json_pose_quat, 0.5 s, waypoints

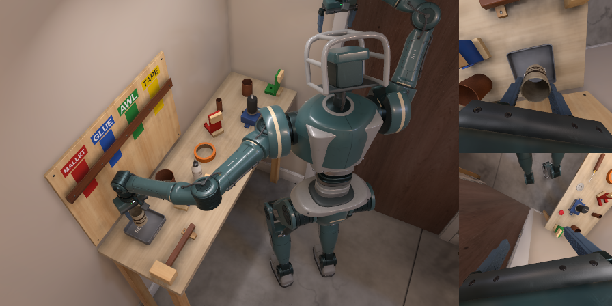R 395 -132 504, 0 0 -100, 0 100 0, 110. L 13 741 126, 1 0 -100, -42 91 0, 52. Base. Camera -795 513 1421, 60 -10 -79, -23 -97 -4
{"right": {"position": [0.395, -0.132, 0.504], "rotation": [0.000, 0.000, 1.000, 0.000], "gripper": 0.110}, "left": {"position": [0.013, 0.741, 0.126], "rotation": [0.007, -0.217, 0.976, -0.001], "gripper": 0.052}, "base": [0.000, 0.000, 0.000]}

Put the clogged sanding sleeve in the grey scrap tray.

{"right": {"position": [0.395, -0.133, 0.504]}, "left": {"position": [0.016, 0.738, 0.106], "rotation": [0.007, -0.217, 0.976, 0.000], "gripper": 0.049}}
